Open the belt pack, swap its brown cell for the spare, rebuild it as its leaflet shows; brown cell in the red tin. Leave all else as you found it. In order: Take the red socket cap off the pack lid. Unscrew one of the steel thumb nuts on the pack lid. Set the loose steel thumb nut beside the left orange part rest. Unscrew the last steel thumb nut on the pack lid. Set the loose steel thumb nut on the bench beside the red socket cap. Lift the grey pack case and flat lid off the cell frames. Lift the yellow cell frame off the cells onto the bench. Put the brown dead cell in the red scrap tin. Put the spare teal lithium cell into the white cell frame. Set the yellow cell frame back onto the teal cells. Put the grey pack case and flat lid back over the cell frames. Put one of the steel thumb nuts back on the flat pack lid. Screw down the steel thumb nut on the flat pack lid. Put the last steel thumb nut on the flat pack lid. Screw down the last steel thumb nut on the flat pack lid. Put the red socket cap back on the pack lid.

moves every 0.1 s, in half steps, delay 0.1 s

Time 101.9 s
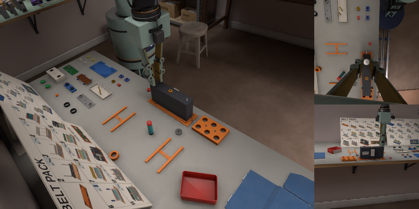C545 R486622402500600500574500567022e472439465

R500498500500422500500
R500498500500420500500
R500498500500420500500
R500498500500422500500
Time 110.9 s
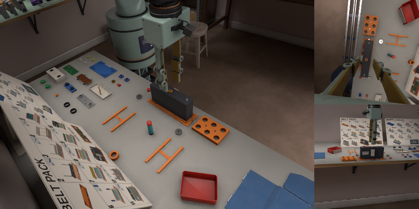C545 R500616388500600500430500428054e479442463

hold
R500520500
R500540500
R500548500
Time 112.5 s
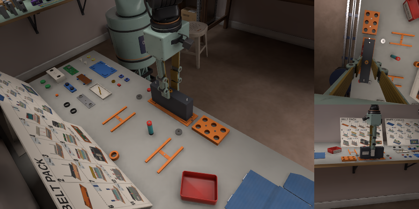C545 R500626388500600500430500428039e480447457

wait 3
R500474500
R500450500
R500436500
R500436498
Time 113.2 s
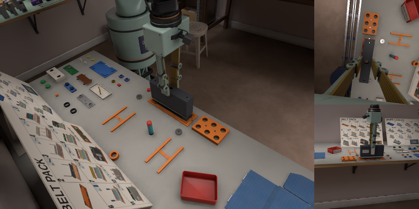C545 R500618388500600500430500428039e479442462

R500434500
R500434500
R500438500
R498440500
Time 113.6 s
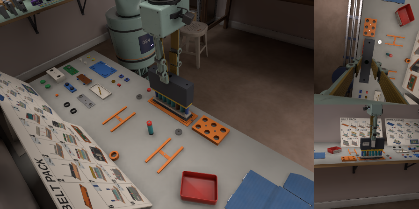C545 R500604388500600500430500428039e476436470

R487454495
R469470491
R442492485
R419504479
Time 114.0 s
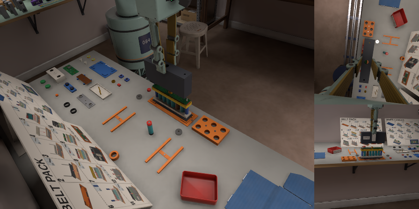C545 R496595387500600500431500428039e472434473

R408518474
R407524476
R409532476
R409536478
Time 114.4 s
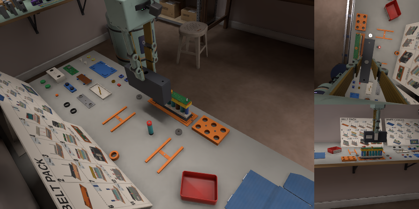C545 R476600382502600501430502428039e462436467

R411540478
R413542478
R415548478
R419552479
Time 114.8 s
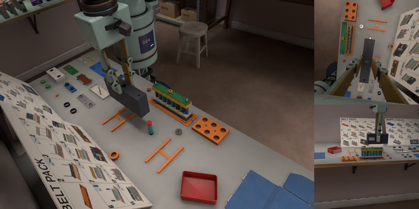C545 R456609377501600501431502428039e452442458

R436558483
R452558489
R477550495
R494538501
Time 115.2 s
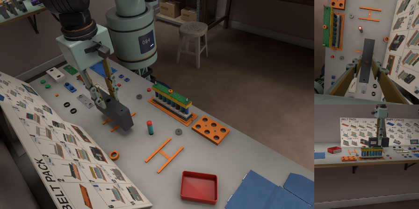C545 R444620373501600501430501428039e446448452

R502524500
R502514500500500502515
R500506500500500500500
hold
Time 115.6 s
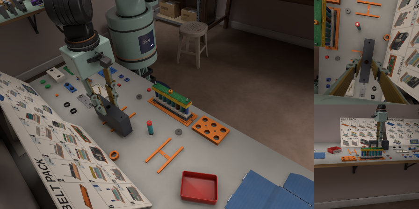C545 R443626373500600500430500428039e446451448

hold
hold
hold
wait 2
R500476500
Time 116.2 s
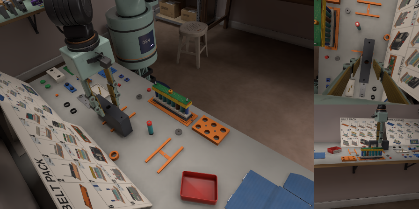C545 R443626373500600500430500428055e446451448

R504452502500500500492
R521450508
R544466511
R573478518
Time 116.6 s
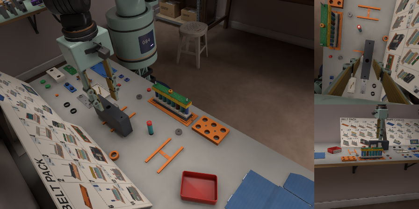C545 R446618374500600500430500428051e449445455

R593480524
R603484524
R604490526
R606492526
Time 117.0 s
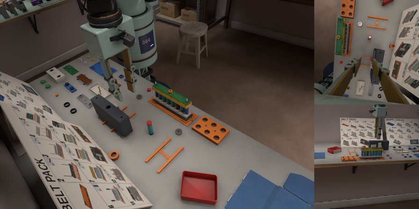C545 R463614379499600499430499428046e458442458

R606494526
R606500526
R602508527
R585516522
